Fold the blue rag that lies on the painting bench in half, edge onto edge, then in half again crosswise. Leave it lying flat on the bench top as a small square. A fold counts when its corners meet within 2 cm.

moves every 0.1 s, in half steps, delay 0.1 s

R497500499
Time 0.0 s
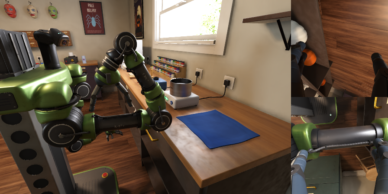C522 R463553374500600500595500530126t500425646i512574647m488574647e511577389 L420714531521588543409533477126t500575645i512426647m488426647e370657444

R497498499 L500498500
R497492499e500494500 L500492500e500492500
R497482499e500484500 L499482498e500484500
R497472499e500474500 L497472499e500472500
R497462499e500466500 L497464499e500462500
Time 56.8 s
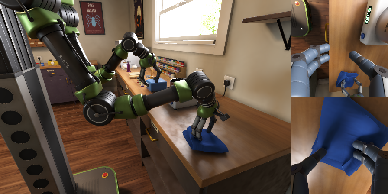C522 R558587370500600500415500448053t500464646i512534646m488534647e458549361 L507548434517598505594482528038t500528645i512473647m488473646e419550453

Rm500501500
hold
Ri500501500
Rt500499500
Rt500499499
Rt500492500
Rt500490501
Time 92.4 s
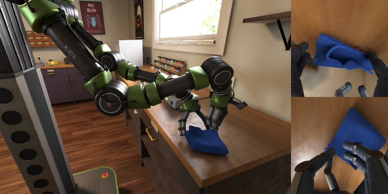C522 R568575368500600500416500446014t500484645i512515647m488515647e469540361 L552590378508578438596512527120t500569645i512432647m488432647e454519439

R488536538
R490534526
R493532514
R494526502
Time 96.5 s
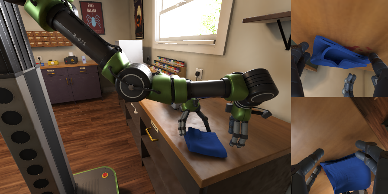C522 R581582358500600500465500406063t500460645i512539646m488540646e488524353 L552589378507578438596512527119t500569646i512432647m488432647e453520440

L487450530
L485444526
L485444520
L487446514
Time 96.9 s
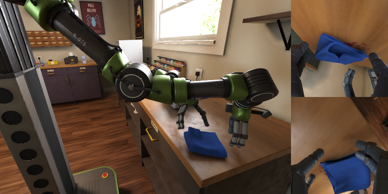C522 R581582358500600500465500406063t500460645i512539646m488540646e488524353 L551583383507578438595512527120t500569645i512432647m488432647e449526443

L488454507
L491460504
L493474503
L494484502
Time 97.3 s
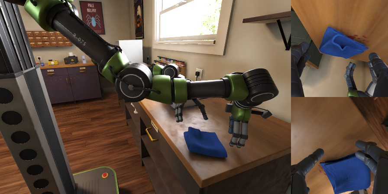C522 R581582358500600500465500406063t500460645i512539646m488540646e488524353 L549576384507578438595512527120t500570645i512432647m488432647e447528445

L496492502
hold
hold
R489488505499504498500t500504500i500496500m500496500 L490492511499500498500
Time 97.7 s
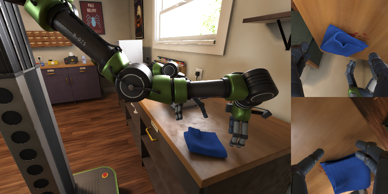C522 R581582358500600500465500406063t500460645i512539646m488540646e488524353 L549574384507578438595513527120t500570645i512432647m488432647e447529445

R480480509499510498500t500512500i500488500m500488500 L483484521498498496500
R466470512499516498500t500512500i500488500 L473476533496498495500
R457466516502520499500t500512500i500488500m500488500 L466468543496498495500
R450470519502524499500t500512500i500488500m500489500 L460466550494498496500
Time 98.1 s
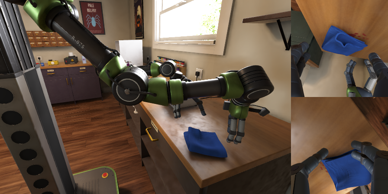C522 R578580359501600499460500408042t500470646i512530647m488530646e485527354 L547572387509578437595511528120t500570645i512432647m488432647e444531446

R446478521502526499500t500512500i500488500m500489500 L458462553494496496500
R444486522500528500500t500505500i500490500m500489500 L459462552496496495500
R444492522500528500500t500505500i500495500m500496500 L462464549496496495500
R442496523500528500500i500497500m500496500 L468470542496498495500
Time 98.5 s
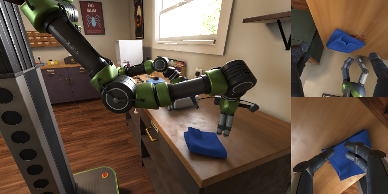C522 R570577362501600500448500415019t500481646i512517647m488518646e477534355 L541567395512576436595510529120t500570645i512432647m488432647e437537451

R440498523500528500500t500504499i500498500m500499500 L471476534
R436500523500526500500t500501500i500499500m500498500 L482484523497500497500
R434502524500526500500
R434504524500520500500 L493496505
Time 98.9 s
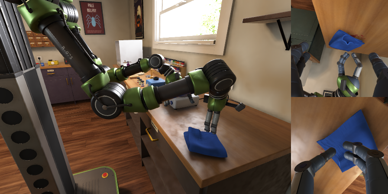C522 R562577365501600500436501423014t500484645i512515647m488516646e467541358 L537563400514574434595508530120t500570645i512432647m488432647e432541454

R439508524498514501500
R449514522
R461518517
R473522514500502500500
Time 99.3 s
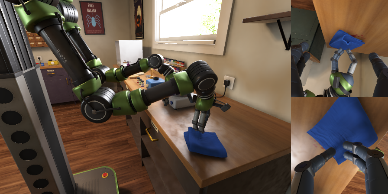C522 R553578369501600499430500428014t500484646i512515647m488515646e457545360 L537563400514574434595508530120t500570645i512432647m488432647e431541454

R482522510
R485522511
R483522512
R482522514
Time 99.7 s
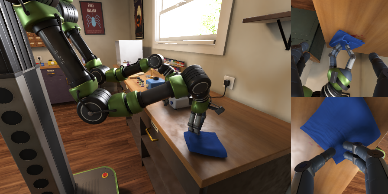C522 R550582370501600500430500429014t500484646i512515647m488515646e453547360 L537563400514574434595508530120t500570645i512432647m488432647e431541454

R482520514
R485518511
R487516510
hold
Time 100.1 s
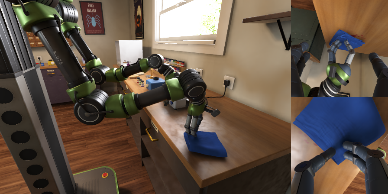C522 R548585372501600500430500429014t500484646i512515647m488515646e451548361 L537563400514574434595508530120t500570645i512432647m488432647e431541454

hold
hold
R496500502
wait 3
R498486501t500501500
R498470501m500500501
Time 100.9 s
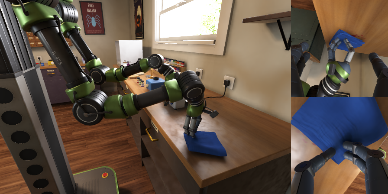C522 R547586373501600500430500429014t500484646i512515647m488515646e449548361 L537563400514574434595508530120t500570645i512432647m488432647e431541454

R498452501
R503440501500498500500
R511434500500494500500
R524432496500490500500t500499500m500500499
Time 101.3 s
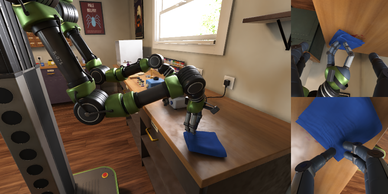C522 R547581373501600500430500428014t500484646i512515647m488515647e451548361 L537563400514574434595508530120t500570645i512432647m488432647e431541454

R538436492501484502500
R550442489501480502500
R556452489501476502500
R556462489500476500500
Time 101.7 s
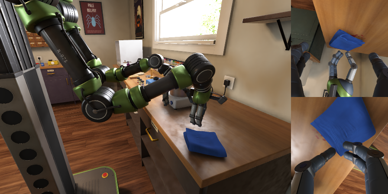C522 R552572372500600500435500424014t500484646i512515647m488515646e459545361 L537563400514574434595508530120t500570645i512432647m488432647e431541454

R549470492500480500500
R539478494500484500500
R524486496
R512492497500494500500
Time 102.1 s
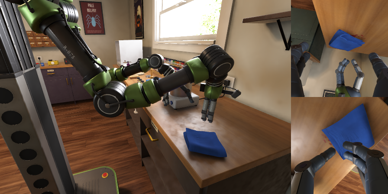C522 R561567370500600500444500417014t500484646i512515647m488515646e469539359 L537563400514574434595508530120t500570645i512432647m488432647e431541454

hold
R500496500
hold
hold
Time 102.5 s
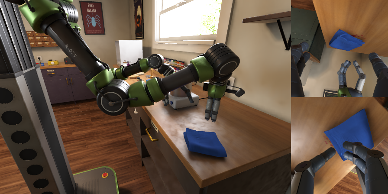C522 R563566369499600500447500416014t500484646i512515647m488515646e471538359 L537563400514574434595508530120t500570645i512432647m488432647e431541454

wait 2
R494488502t500492500i500509500m500508500 L490492507
R491480504500502500500t500483500i500517500m500517500 L481486511
R488466507499504498500t500476500i500524500m500524500 L470478517
R486458508499506498500t500479500i500521500m500521500 L462472523
R484450509499506498500m500514500 L455470526
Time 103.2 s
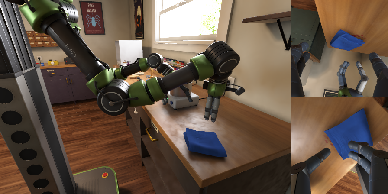C522 R562564370499600500446500416043t500469646i512529647m488529647e471538359 L535562401514574434595508530120t500570645i512432647m488432647e430542455

R484446509500506500500 L451466528
R484444509500506500500 L449464528
R484442509500506500500 L449464528
R484446509500506500500 L451466528
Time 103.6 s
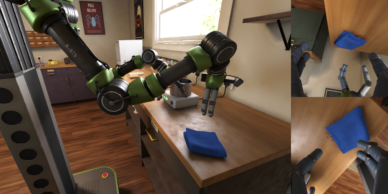C522 R560556371500600500443500418069t500456646i512542647m488542647e472538360 L529557405514574434595508530120t500570645i512432647m488432647e425544457

R484450509500506500500 L455470526
R486458508500506500500 L461474521
R489466505 L469478518
R493476503 L479484511
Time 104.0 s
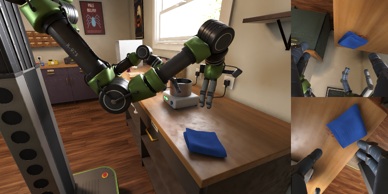C522 R558549372500600500441500420069t500456646i512542647m488543647e473537360 L522552409514574434595508530120t500570645i512432647m488432647e421546459

hold
hold
hold
hold
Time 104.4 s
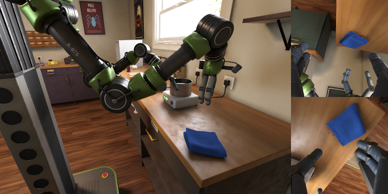C522 R557546372500600500440500420069t500456646i512542647m488543647e474537360 L520550410514574434595508530120t500570645i512432647m488432647e420547459

R496498502
hold
hold
hold
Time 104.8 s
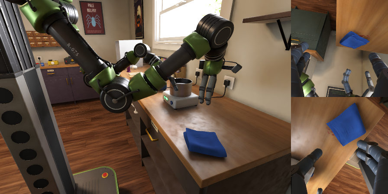C522 R557546372500600500440500420069t500456646i512542647m488543647e473537360 L520550410514574434595508530120t500570645i512432647m488432647e420547459

hold
hold
hold
hold
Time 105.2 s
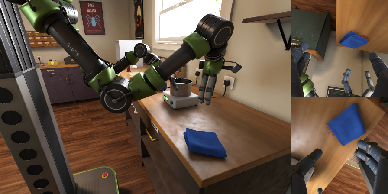C522 R557546372500600500440500420069t500456646i512542647m488543647e473537360 L520550410514574434595508530120t500570645i512432647m488432647e420547459

done
